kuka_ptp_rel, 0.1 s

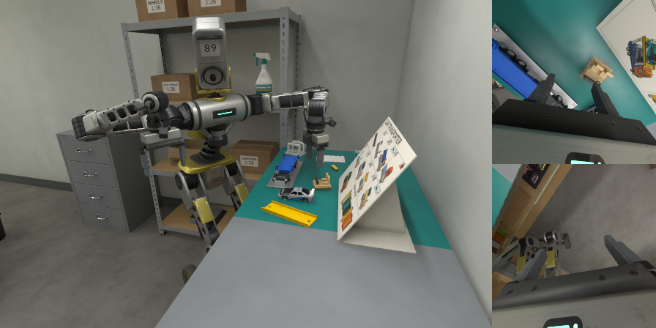R joints 148 86 -125 125 106 -106 40, 302 -355 968, 0 0 -100, 0 -100 0, 110. L joints 98 39 -94 95 -83 96 -54, 458 181 897, -6 8 -100, 94 -34 -8, 70. Torso joints 311. Base. Camera 1128 -631 1294, -76 54 -37, 60 80 -4

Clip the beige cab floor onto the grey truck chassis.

L: PTP_REL {A1 -0.74, A2 -1.18, A3 0.55, A4 -3.68, A5 -0.61, A6 -1.07, A7 -8.07}
L: GRIP(60.2)
